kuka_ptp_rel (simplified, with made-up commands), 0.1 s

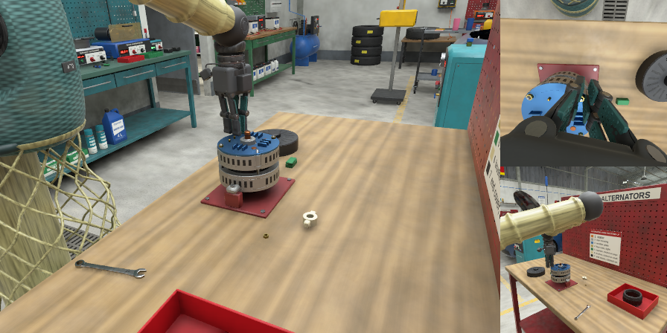R joints 112 40 60 113 -80 -71 -77, 680 -137 149, 0 -1 -100, 59 80 -1, 9. Torso joints 702. Camera 802 -955 424, -10 90 -42, 100 9 -4

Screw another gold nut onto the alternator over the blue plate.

PTP_REL {A1 0.27, A2 -0.39, A3 -0.41, A4 -0.38, A5 0.47, A6 0.27, A7 11.01}
GRIP(7.5)
